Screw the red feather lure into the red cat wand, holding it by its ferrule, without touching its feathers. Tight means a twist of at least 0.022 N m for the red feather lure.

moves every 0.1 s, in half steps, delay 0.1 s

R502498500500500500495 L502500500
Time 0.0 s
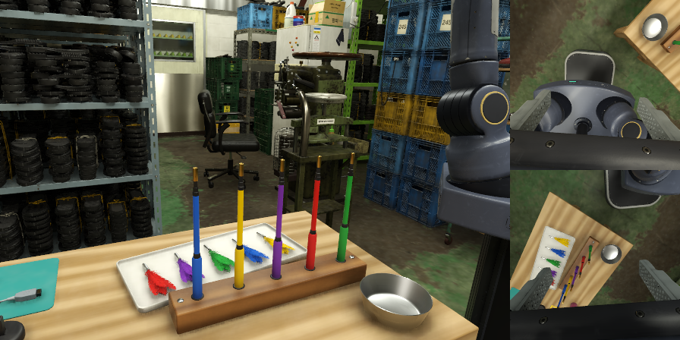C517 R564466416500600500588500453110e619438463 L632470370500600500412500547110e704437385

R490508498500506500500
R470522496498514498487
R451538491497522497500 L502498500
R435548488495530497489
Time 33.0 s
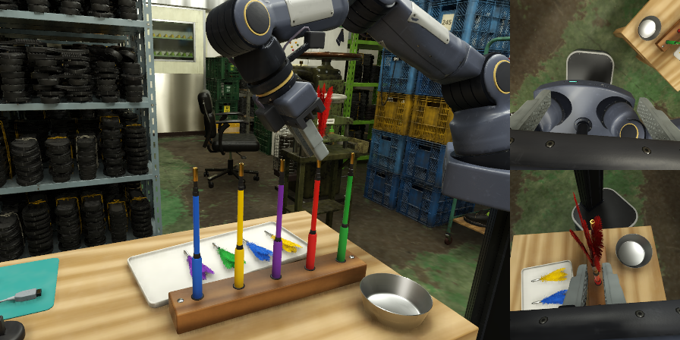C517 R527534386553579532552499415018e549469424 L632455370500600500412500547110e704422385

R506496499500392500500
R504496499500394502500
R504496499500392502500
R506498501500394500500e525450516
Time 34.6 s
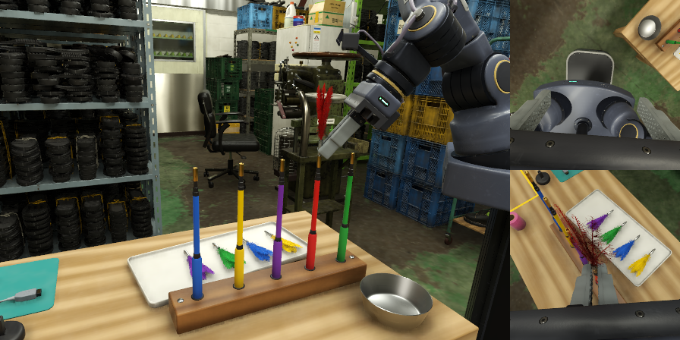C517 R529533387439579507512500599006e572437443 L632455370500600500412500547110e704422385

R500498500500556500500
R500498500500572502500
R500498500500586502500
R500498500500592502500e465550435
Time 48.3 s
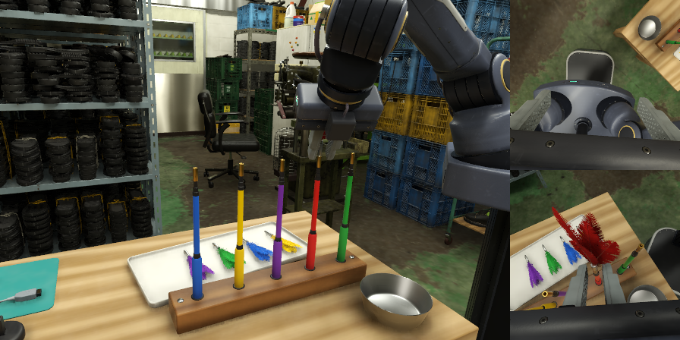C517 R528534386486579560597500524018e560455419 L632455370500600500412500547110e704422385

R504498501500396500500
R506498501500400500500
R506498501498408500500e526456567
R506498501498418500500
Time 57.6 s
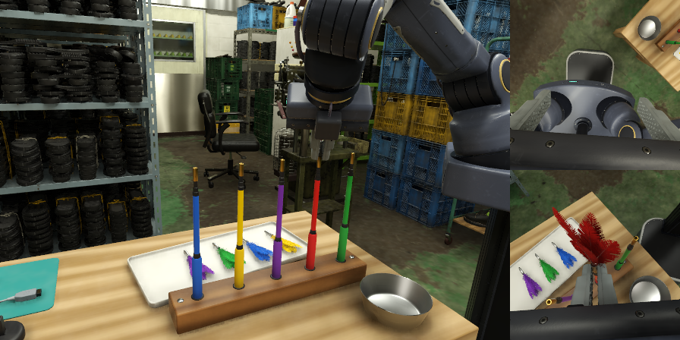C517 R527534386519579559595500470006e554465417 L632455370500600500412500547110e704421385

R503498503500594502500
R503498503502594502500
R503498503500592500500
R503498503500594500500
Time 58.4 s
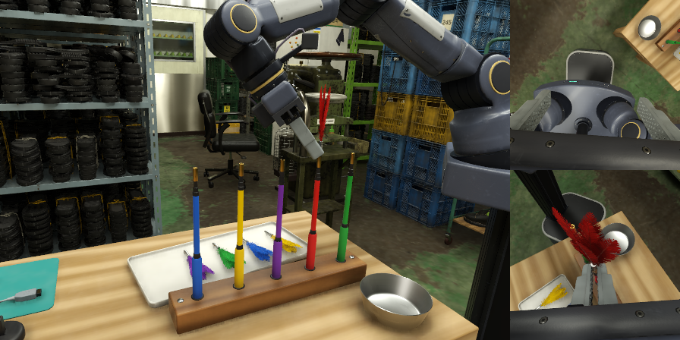C517 R527534387561579495493500400006e550463436 L632455370500600500412500547110e704422385

R506498501500594498500
R506498501500590498500
R506498501502592498500
R506498501502594500500
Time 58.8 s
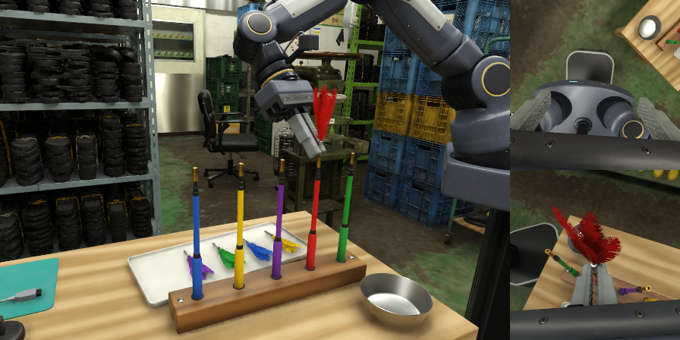C517 R527534387544578456430499429006e559450451 L632455370500600500412500547110e704422385

R506498499500592500500
R506498499500592498500
R504498499500592498500
R504498499502590498500
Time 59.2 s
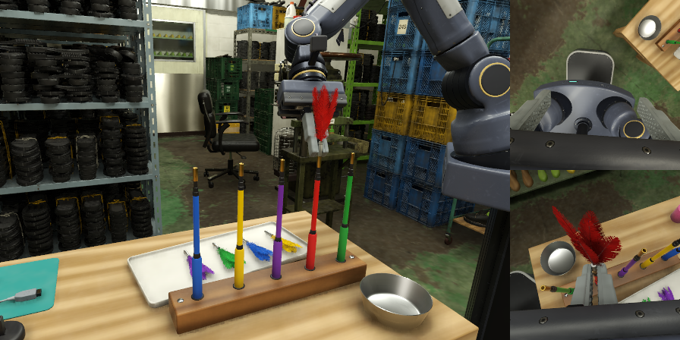C517 R528534387504578438400499493006e575436456 L632455370500600500412500547110e704422385

R504498499500578498500
R504498499500562498512
R504498499500546498500
R504498499500534500500
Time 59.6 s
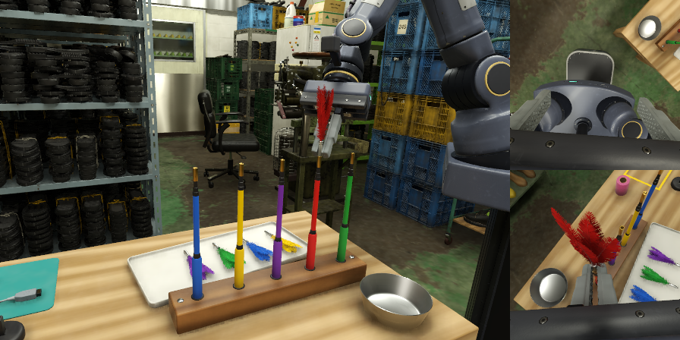C517 R528534387466579449416500555006e586429453 L632455370500600500412500547110e704422385

R504498499500518500500
hold
hold
R504498501
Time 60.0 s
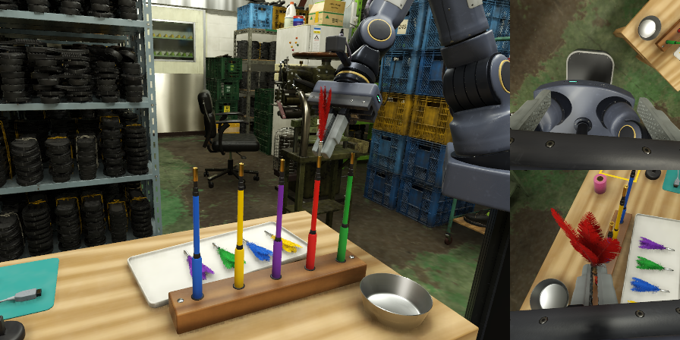C517 R528534387460579453424500564006e588428451 L632455370500600500412500547110e704422385

hold
R502498500500500500500
hold
hold
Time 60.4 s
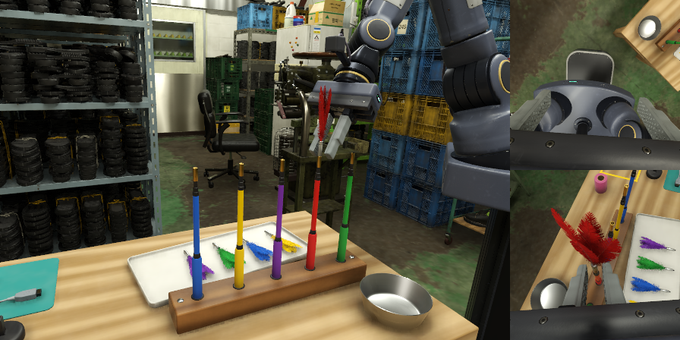C517 R528534387460579453423500564018e588428451 L632455370500600500412500547110e704422385

hold
R504498501500490500500
R503498503500478500500
R501498504500464500500
R502496500498450500500
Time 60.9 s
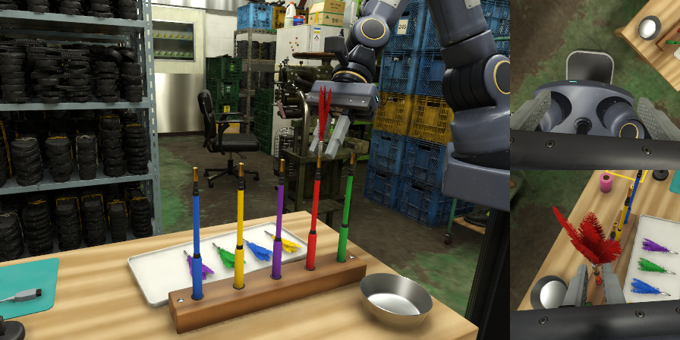C517 R528534387464579450419500558018e586429453 L632455370500600500412500547110e704422385

R500496498498432500500
R500496500500418500500
R500498500500408502500e435542506
R502500500500400500500
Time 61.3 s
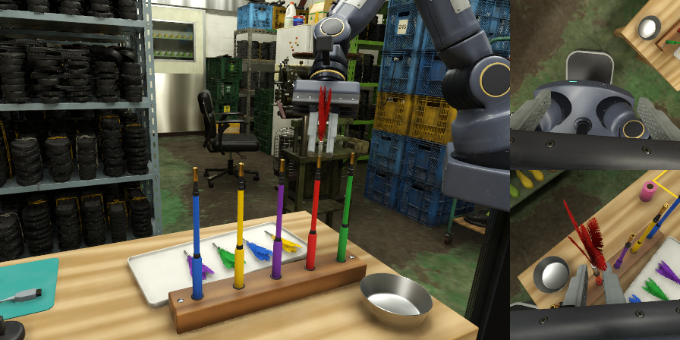C517 R528534387492579439401500514018e579434456 L632455370500600500412500547110e704422385

R502500502500398500500
R502498500500396500500
R504498499500394500500
R504498499500396500500
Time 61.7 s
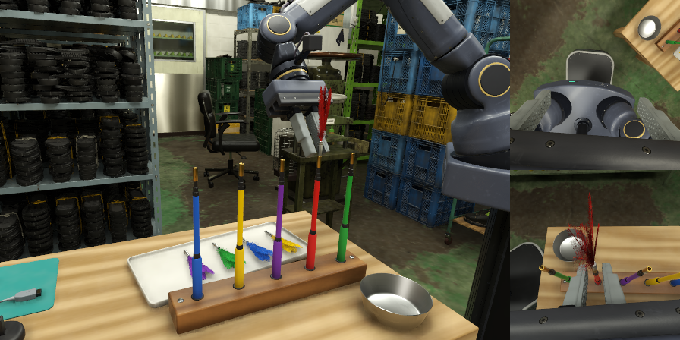C517 R527534387536579450419499441018e562447454 L632455370500600500412500547110e704422385

R505498497500398500500
R505498497500396500500
R505498497502396500500e469564416
R504498499502396500500
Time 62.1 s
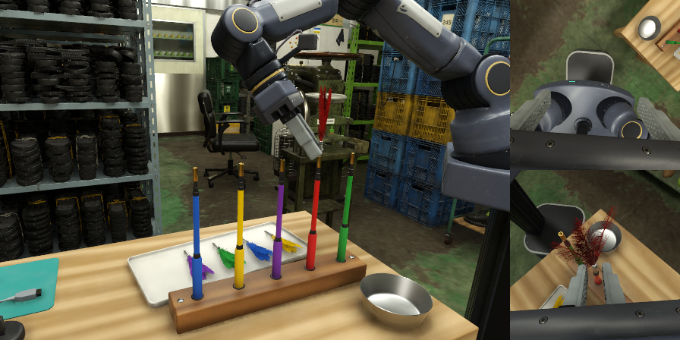C517 R527534387561579489483499401018e550462439 L632455370500600500412500547110e704422385

R506498499500396500500
R507498497500396500500
R507496497502394502500
R504496499500394502500
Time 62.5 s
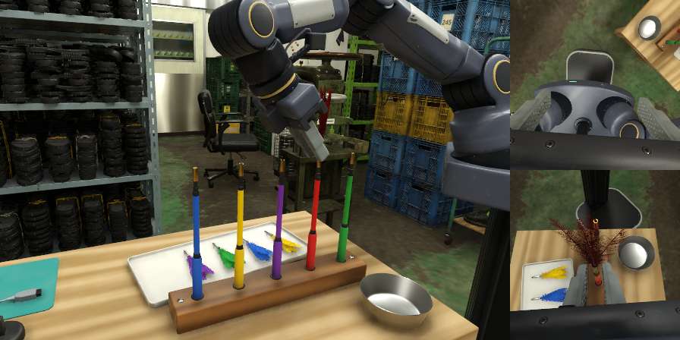C517 R527534387551579535557499418018e549470423 L632455370500600500412500547110e704421385

R504496499500394502500
R506498499500394502500e535448487
R506498501500398500500
R504498501500398500500
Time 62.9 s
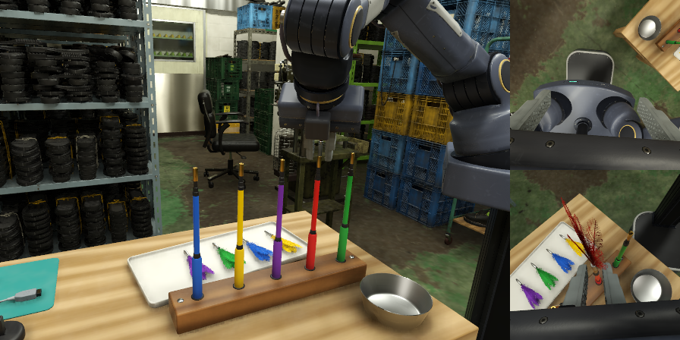C517 R528534386510579560599500483018e556462417 L632455370500600500412500547110e704421385

R504498501500398502500
R506496501500394502500e528446551
R506496501500400500500
R503498503500406500500
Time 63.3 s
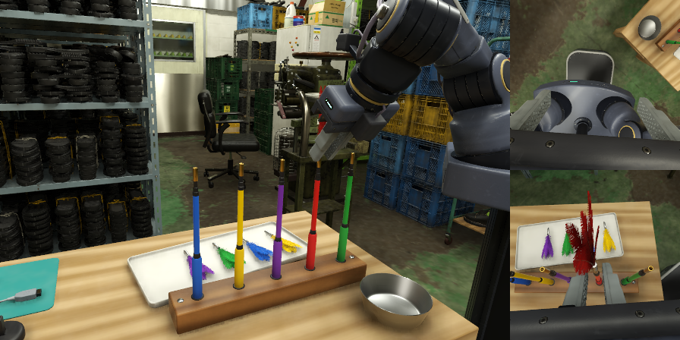C517 R528534386464579550582500557018e562450424 L632455370500600500412500547110e704422385

R503498503500418500500
R506498501500434500482
R504498501500448500500
R503498503498462500500
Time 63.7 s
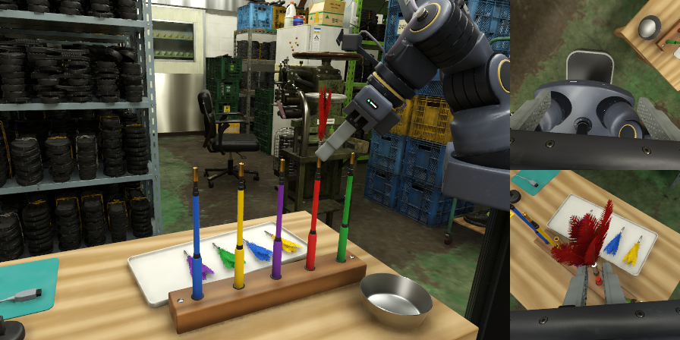C517 R528534386442579520533500594018e569440437 L632455370500600500412500547110e704422385

hold
R502498500500506500500
R502498500500524500500
R502498500500536500500e477520475
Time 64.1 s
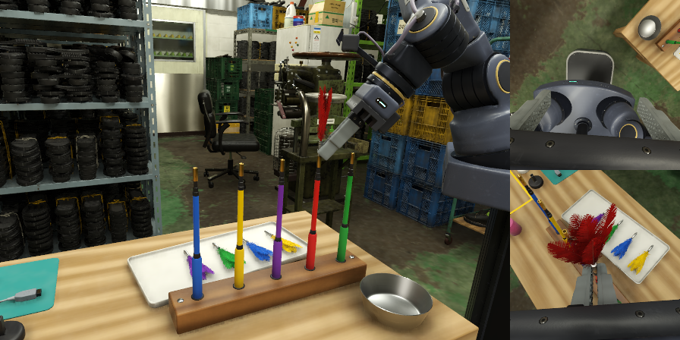C517 R528534387439579511519500598006e571438440 L632455370500600500412500547110e704422385

R502498500500546500500
R502498500500554500500
R500498500498562502500
R500498500500572502500
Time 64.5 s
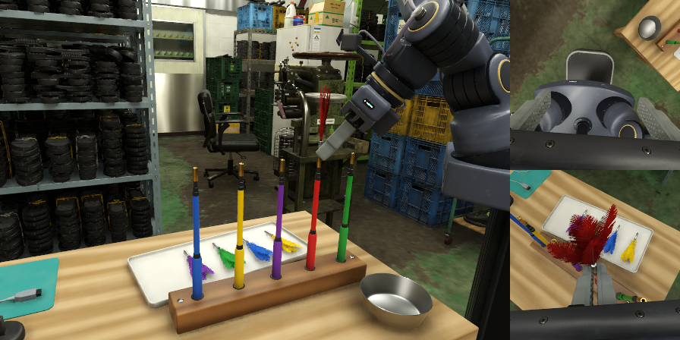C517 R528534386447579530549500587005e566443433 L632455370500600500412500547110e704421385

R500498500500582500500
R500500500500588502500e472550451
R500500502500590502500
R500500502500590500500
